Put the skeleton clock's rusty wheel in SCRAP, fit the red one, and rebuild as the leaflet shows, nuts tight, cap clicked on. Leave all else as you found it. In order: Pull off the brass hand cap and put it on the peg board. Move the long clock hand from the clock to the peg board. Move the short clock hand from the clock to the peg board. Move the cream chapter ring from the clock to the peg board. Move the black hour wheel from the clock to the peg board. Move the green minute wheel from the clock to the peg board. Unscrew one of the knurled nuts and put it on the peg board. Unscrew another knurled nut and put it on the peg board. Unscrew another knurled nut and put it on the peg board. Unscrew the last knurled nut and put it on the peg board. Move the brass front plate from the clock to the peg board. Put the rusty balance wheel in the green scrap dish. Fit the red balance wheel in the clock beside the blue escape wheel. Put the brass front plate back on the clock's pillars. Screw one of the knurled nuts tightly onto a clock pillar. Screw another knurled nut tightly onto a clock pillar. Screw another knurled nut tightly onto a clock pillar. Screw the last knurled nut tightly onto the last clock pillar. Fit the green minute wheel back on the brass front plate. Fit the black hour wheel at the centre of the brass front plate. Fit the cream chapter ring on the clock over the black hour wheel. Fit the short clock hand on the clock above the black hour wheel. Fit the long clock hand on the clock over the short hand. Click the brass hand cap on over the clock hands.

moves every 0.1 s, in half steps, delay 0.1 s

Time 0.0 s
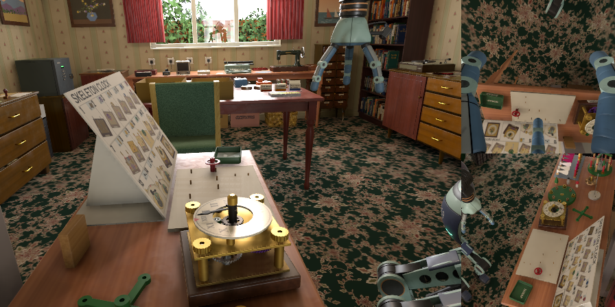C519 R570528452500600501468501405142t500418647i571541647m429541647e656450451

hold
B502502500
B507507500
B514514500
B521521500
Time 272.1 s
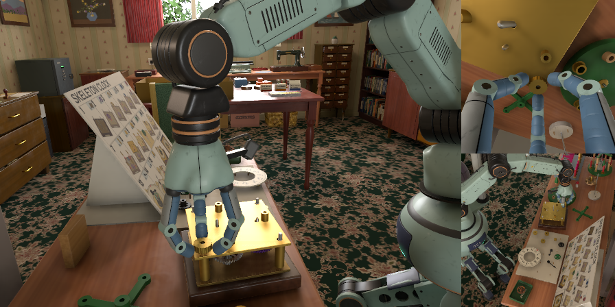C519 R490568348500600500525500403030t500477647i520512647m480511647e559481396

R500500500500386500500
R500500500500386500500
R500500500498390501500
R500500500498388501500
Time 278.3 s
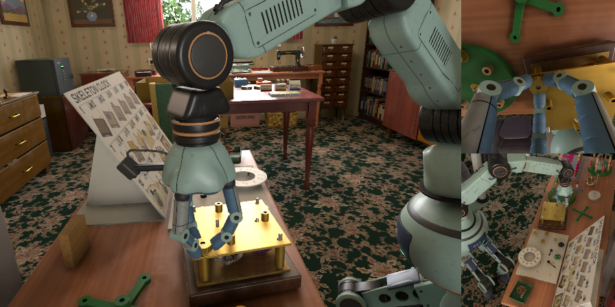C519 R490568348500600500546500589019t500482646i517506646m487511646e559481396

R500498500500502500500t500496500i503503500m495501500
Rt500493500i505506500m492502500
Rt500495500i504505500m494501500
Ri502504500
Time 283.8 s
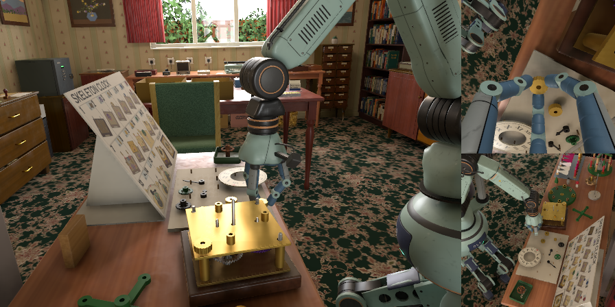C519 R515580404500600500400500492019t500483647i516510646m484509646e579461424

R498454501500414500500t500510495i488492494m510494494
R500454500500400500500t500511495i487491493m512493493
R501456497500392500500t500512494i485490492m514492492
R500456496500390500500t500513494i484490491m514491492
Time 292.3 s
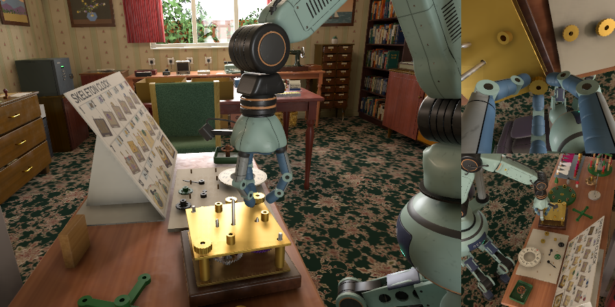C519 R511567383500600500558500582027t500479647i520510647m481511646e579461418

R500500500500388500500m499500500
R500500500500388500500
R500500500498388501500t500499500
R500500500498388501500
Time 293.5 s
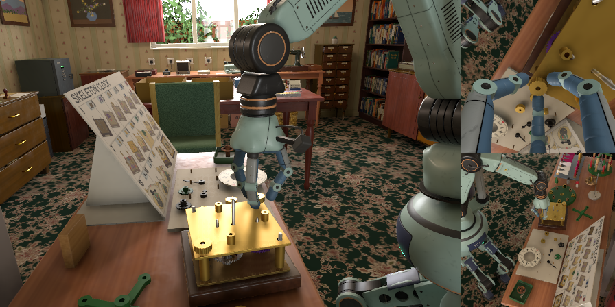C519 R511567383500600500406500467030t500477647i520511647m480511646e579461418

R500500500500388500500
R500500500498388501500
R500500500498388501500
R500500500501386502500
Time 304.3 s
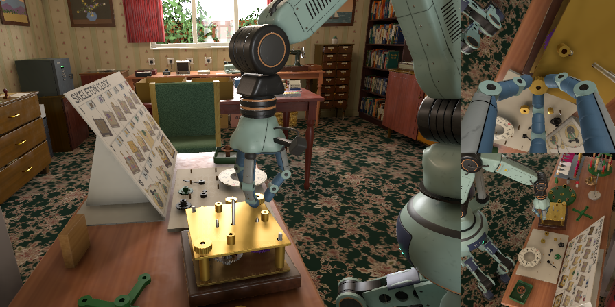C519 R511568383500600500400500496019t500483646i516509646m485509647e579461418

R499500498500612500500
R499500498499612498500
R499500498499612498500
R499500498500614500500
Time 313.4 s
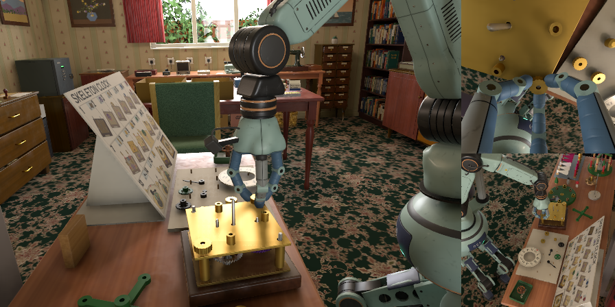C519 R512568383500600500494500600018t500483646i516509646m487510646e579461418

R500500500500562500500
R500500500500524500500i479495490m512481490
hold
Ri478497490m511480490
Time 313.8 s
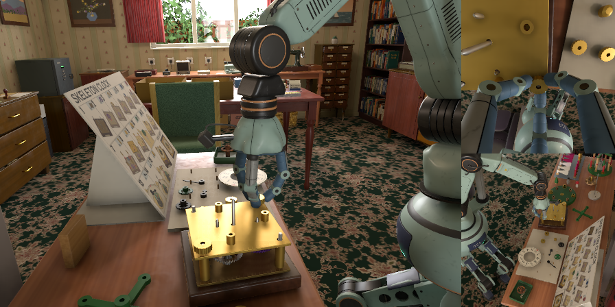C519 R512568383500600500533500594018t500483646i517507646m488511646e579461418

Rt500511495i483497493m511488493
R498498501t500504499i494499498m503495498
Rt500499500i501500500m499500500
Rt500497500i503502500m497501500
Rt500495500i504503500m495502500
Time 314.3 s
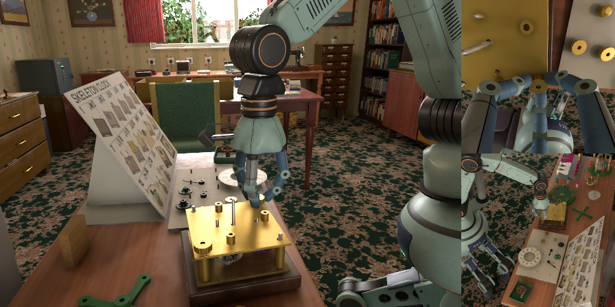C519 R512568383500600500533500594022t500481647i519507646m487512646e579461418

Rt500494500i504505500m491502500
Rt500495500i502503500m492501500
Ri500502500m495500500
Rm498499500
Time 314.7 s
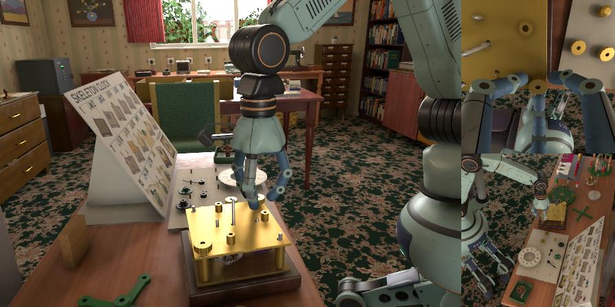C519 R511568383500600500533500594034t500475647i522511646m479514646e579461418

Ri500501500
R500496500
R499478503500494500500
R496462509500480500500
R486464534498442501500
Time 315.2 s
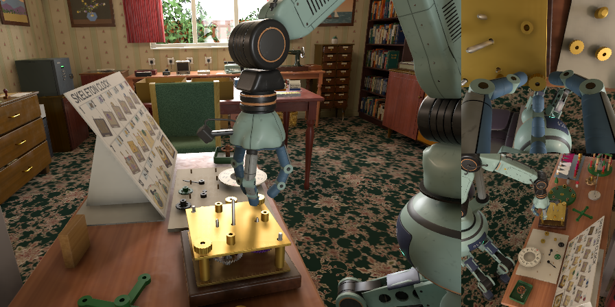C519 R511565384500600500530500595035t500474647i522512646m478513646e580460418

R475478560498406501500
R469490575500390500500
R469498578501386502500
R468508576501386502500
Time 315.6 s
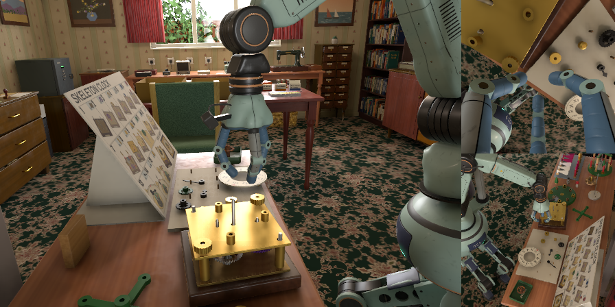C519 R506560397500600499463501593035t500474647i522512646m478513646e581459422

R470518572501386502500
R474538561501386502500
R480556547501390502500
R488562529503402501500
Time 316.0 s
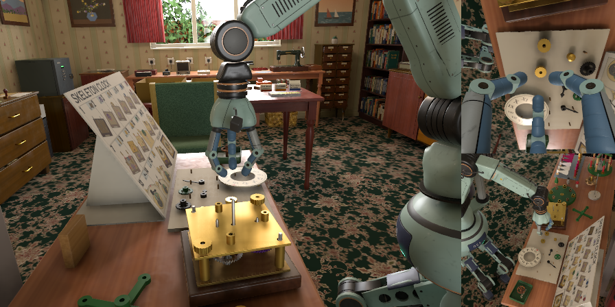C519 R500566411500600499406500534035t500474647i522512646m478513646e577462426

R495552512501422502500
R499530503501456502500
R501510502500484500500
hold
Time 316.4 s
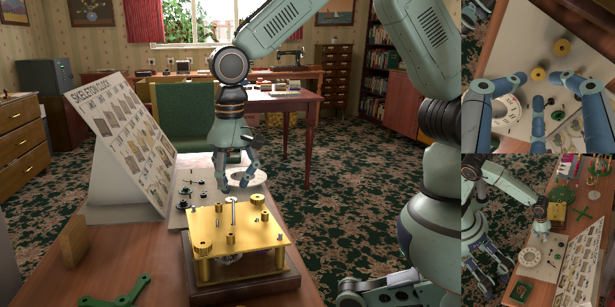C519 R499576414500600500401500487035t500474647i522512646m478513646e572465426

hold
R499520498
R499540498
R499542498
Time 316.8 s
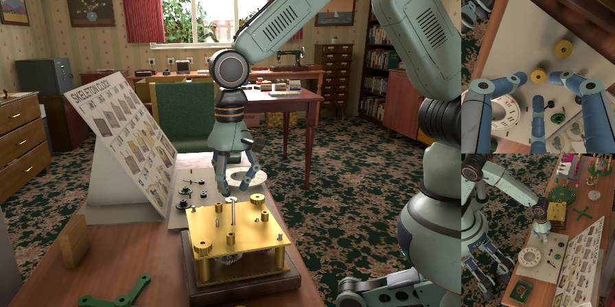C519 R499579414500600500401500487035t500474647i522512646m478513646e571466426

R500532500501500502500
R500518500
R500506500
hold
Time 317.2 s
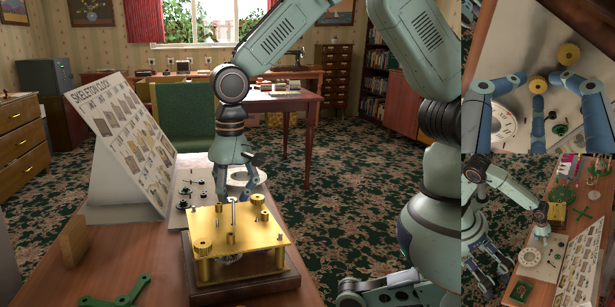C519 R499584414500600500401500487035t500474647i522512646m478513646e568468425

hold
Rt500505500i496498500m504498500
hold
Rt500505500i496498500m504498500
Rt500505500i496498500m504498500
Rt500505500i496498500m504498500
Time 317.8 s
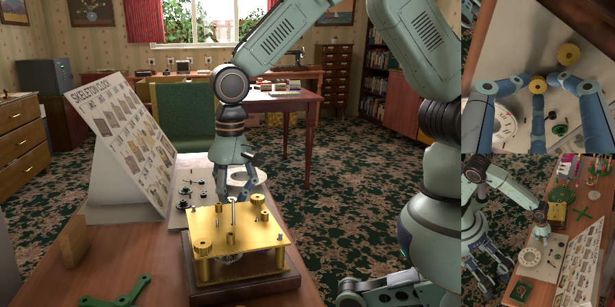C519 R499584414500600500401500487027t500479647i519511646m481511646e568468425

Rt500505500i496498500m504497500
Rt500502499i498499499m502498499
Rt500506496i492495495m508495495
Rt500511494i486491492m514491492
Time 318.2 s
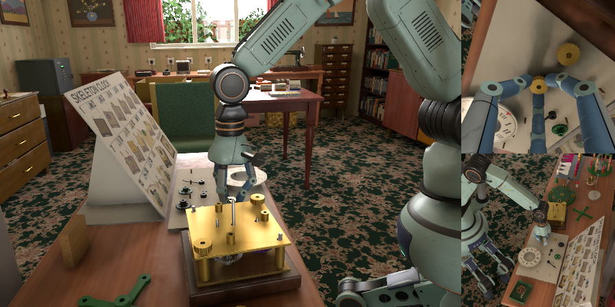C519 R499584414499600500401499487021t500482647i517510647m483510647e568468425

Rt500513494i484491491m516491491
hold
hold
R502482499
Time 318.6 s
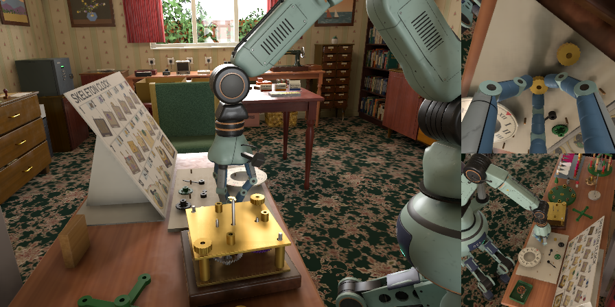C519 R499584414500600500401500487019t500484646i516509646m485509646e568468425

R502464499500496500500
R500452500500474500500
R500446500502448499500
R500438500502420499500
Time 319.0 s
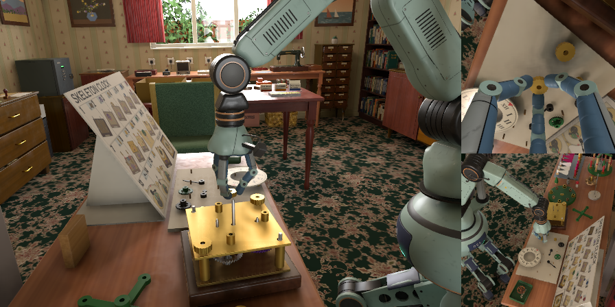C519 R499578414499600500402499479019t500484646i516509646m485509646e571466426

R499436498500404500500
R495436491500396500500
R492440481500394500500
R487448466500394500500
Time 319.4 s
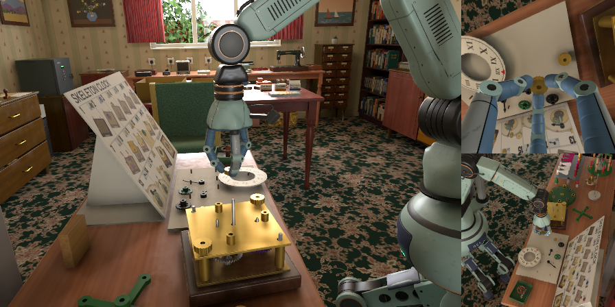C519 R499564413499600500437500422019t500484646i516509646m485509646e576462426

R481460456500394500500
R476476447500394500500
R474488442500394500500
R473496440500394500500
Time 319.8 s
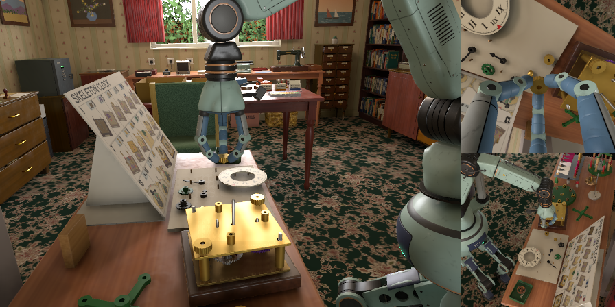C519 R495555404500600500511500401019t500484646i516509646m485509646e575463423

R474498439500394500500
R474500439500394500500
R474502439498394501500i485491491m515493492
R474504437498392501500
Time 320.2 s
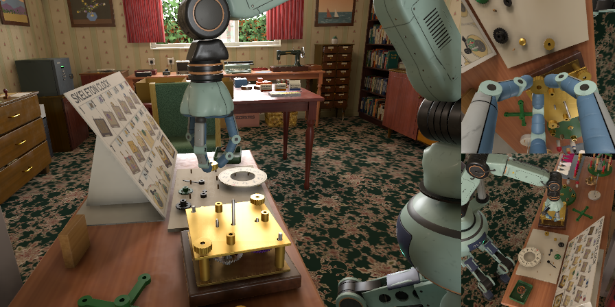C519 R489555391500600501578500438019t500484646i516509646m485509646e569467418

R474506442499398503500
R479516452499412503500
R485522467500432500500
R493514486500462500500
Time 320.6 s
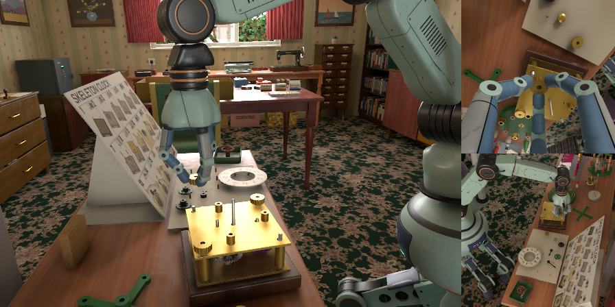C519 R484557379500600500600500508019t500484646i516509646m485510646e563473411

hold
R500500500
R500500500
hold
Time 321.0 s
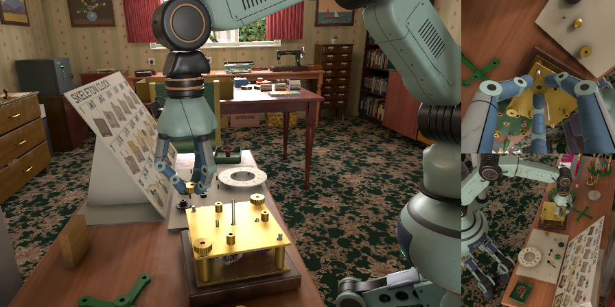C519 R483559377500600500597500524019t500484646i516509646m485510646e561475410

R500502500
R499504498
R499508498
R500510500
R501510502
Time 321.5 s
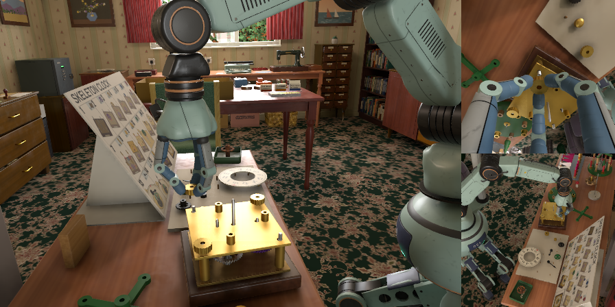C519 R483560376500600500597500524019t500484646i516509646m485510646e561475410

R500510500
R500510500
R500510500
R500510500
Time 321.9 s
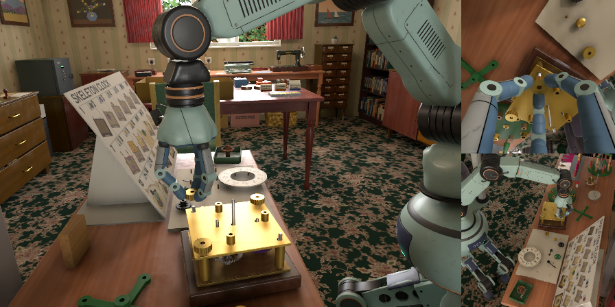C519 R483562376500600500597500524019t500484646i516509646m485510646e560476410

R500510500
R500510500
R500510500
R500510500i483492491
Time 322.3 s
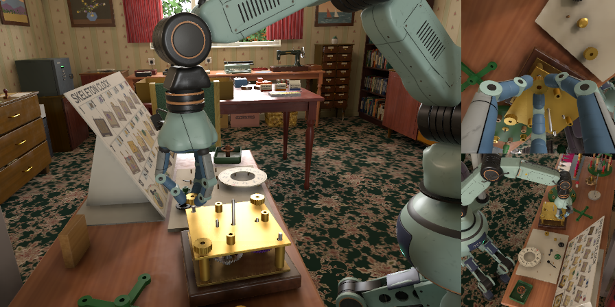C519 R483564376500600500597500524019t500484646i516509646m485510646e560476409

R500510500
R500510500
R500510500
hold
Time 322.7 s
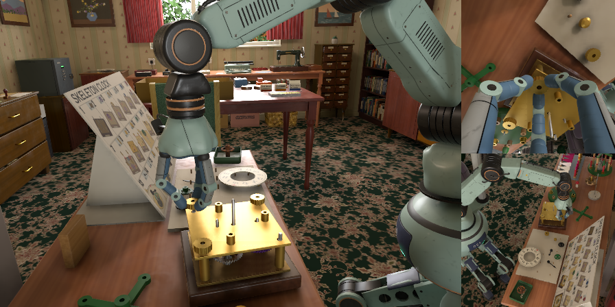C519 R483566376500600500597500524019t500484646i516509646m485510646e559477409

R500502500
hold
hold
R501502502500524500500
R501502502500550500500
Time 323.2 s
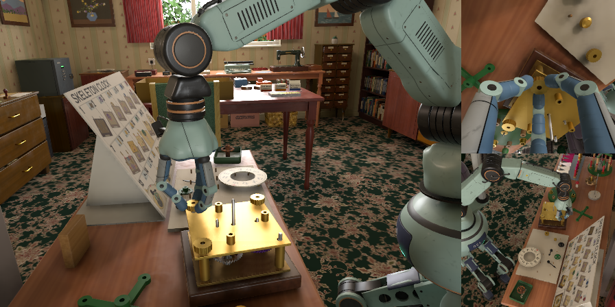C519 R483567376500600500598500522019t500484646i516509646m485510646e559477409

R501502502500580500500
R501502502499604498500
R501502502499616498500
R502502499500618500500
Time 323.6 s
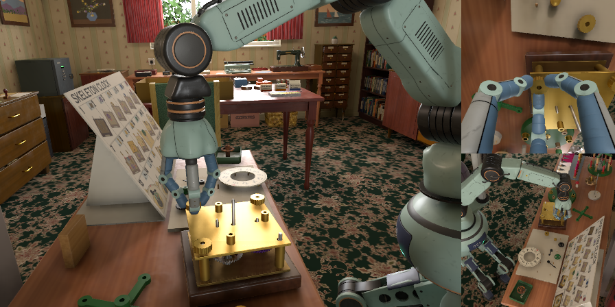C519 R483567377500600500591500459019t500484646i516509646m485510646e559477409

R502502499500618500500
R502502499499618498500
R502502499499618498500
R501502497501616497500
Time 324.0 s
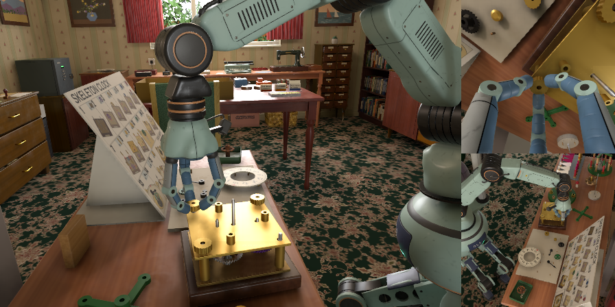C519 R483567377500600500526500404019t500484646i516509646m485509646e559476410

R501502497500620500500
R501502497500618500500
R501502497499618498500
R499502498499616498500
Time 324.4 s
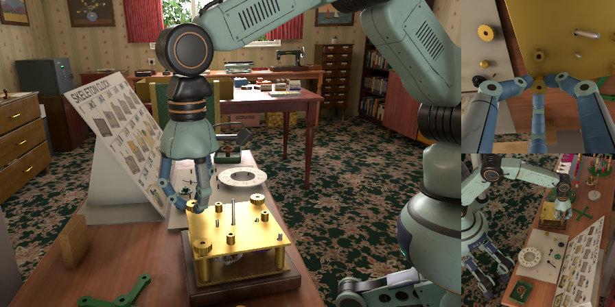C519 R483567377500600500442500418019t500484646i516509646m485509646e559476410

R498502496500620500500
R498502496500618500500
R498502496500616500500
R498502496500616500500
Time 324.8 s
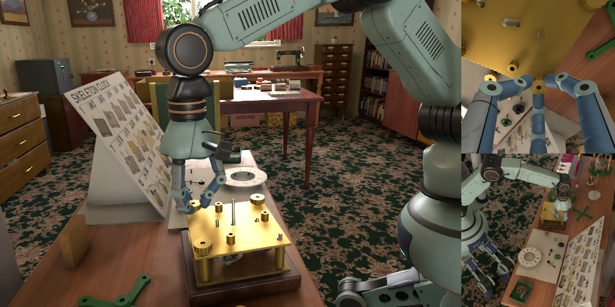C519 R483567377500600500400500493019t500484646i516509646m485509646e559477409

R498502496500618500500
R497502499500616500500
R497502499500618500500
R497502499500618500500
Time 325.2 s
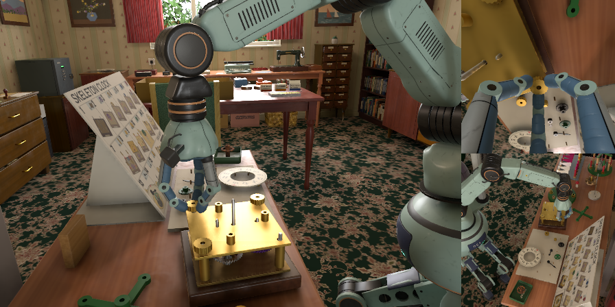C519 R483567377500600500431500572019t500484646i516509645m485509646e559477409

R497502499500618500500
R497502499500618500500
R498502501500618500500
R498502501500618500500
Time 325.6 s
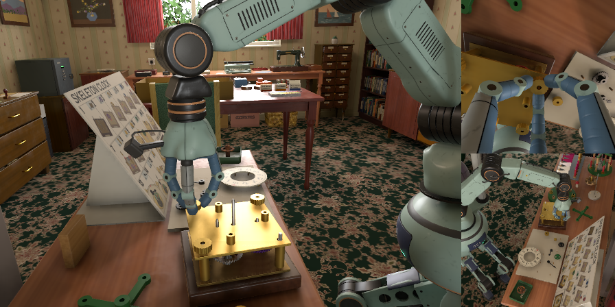C519 R483567376500600500512500599019t500484646i516509645m485509646e559477409

R498502501500616500500
R498502501500610500500
R498502501500568500500
R498502501502526499500
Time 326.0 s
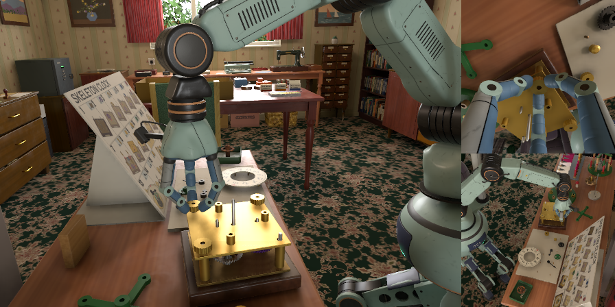C519 R483567376500600500580500560019t500484646i516509645m485509646e559476409

hold
R501502502500500500500
hold
hold
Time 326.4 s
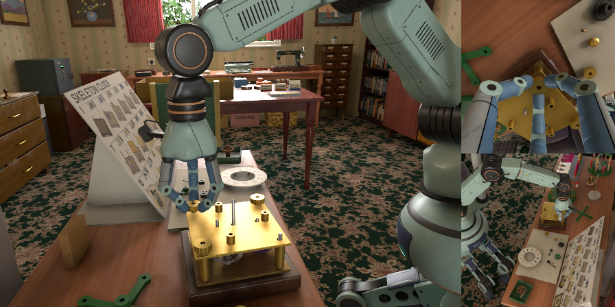C519 R483567376500600500583500555019t500484646i516509645m485509646e559477409

R498500501500496500500t501509496i488493494m511495495
R499500503500494500500t500503499i496498499m504498499
R501500502500492500500t500499500i501500500m499500500
R500500500500484500500t500497500i503501500m498501500
